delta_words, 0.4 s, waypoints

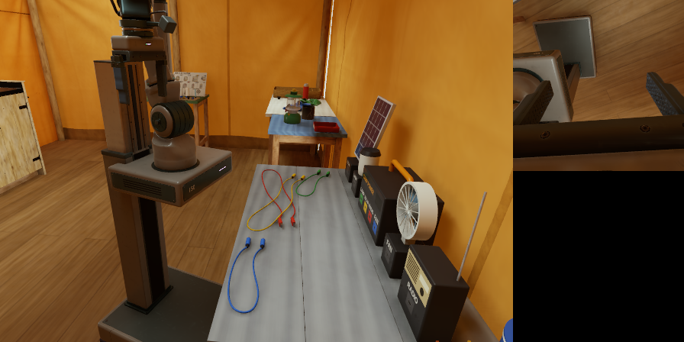R -251 109 720, 0 100 0, -41 0 -91, 110. Base. Camera 511, 1 37 93, 100 -2 0

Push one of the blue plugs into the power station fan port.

R left 1 tipaway 0 B529502583
